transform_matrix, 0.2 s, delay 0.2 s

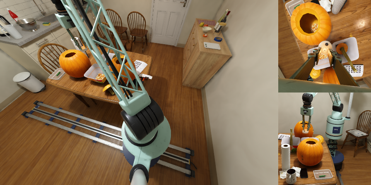R 761 -529 345, 0 0 -100, -42 -91 0, 33. Base. Camera 0 141 808, 16 -55 -82, -96 -29 0
matrix: 0.907 -0.420 0.001 0.761 -0.420 -0.907 0.000 -0.529 0.001 -0.001 -1.000 0.345; gripper: 0.033
base: 0.000 0.000 0.000

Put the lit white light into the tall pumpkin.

matrix: 0.908 -0.420 0.002 0.761 -0.420 -0.908 -0.001 -0.529 0.002 0.000 -1.000 0.345; gripper: 0.028
base: -0.121 0.000 0.000
